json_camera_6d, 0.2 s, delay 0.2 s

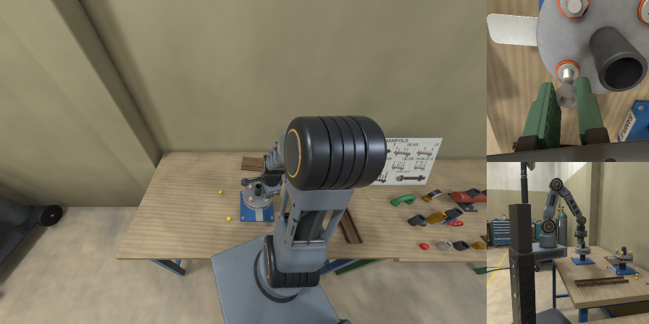R 104 136 697, -1 67 74, -26 -72 65, 18. Base. Head -21 48. Camera 1610, 0 -67 -74
{"arm": {"position": [0.104, 0.136, 0.697], "rotation": [-0.966, 0.188, -0.179, -0.259, -0.717, 0.647], "gripper": 0.018}, "base": [0.000, 0.000, 0.000], "head": [-0.365, 0.833]}

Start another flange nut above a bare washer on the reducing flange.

{"arm": {"position": [0.105, 0.138, 0.700], "rotation": [-0.966, 0.187, -0.178, -0.258, -0.718, 0.647], "gripper": 0.000}, "base": [0.000, 0.000, 0.000], "head": [-0.365, 0.833]}
